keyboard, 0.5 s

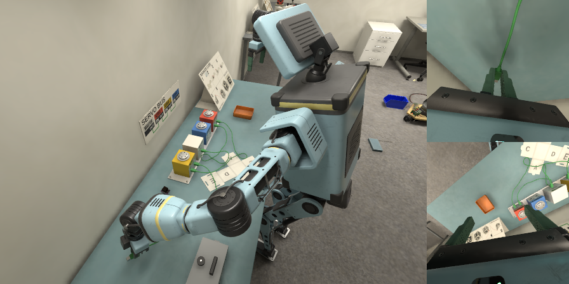R 217 476 1079, 0 100 0, -62 0 -79, 110. L -283 828 294, -21 96 -16, 62 0 -79, 14. Base. Camera 914, 0 69 73, 100 0 0

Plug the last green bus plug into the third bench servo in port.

L> d31 r99 w55 e5 x14
